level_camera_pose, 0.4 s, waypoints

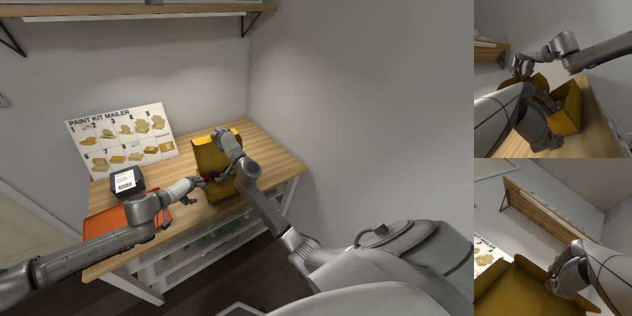R -96 431 600, -51 37 78, -21 -93 31, 0, tips 17 42 134, 24 56 135, 6 56 135, -12 55 132. L -156 586 416, 34 86 38, -57 51 -65, 44, tips 14 -21 134, 25 -81 135, 7 -80 135, -12 -81 131. Base. Camera 1458, 0 68 74, 100 0 0
R476608400449537578479407531000t500500500i500500500m500500500r500500500 L461647354534586538443551435044t500500500i500500500m500500500r500500500 B500500500

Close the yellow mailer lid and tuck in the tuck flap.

R479608393449538577479407531000t501524490i498491496m500491496r500492496 L461648354533587537443549435030i499509499m501503501
